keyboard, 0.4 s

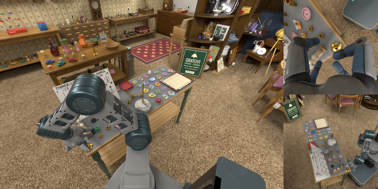R -336 687 352, 11 95 30, -73 28 -62, 60, tips 0 -58 157, 21 0 124, 0 21 124, -57 0 157. Base. Head -59 42. Camera 799, 0 68 74, 100 0 0

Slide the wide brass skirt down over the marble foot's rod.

> a13 f13 s26 i8 q3 j4 x1
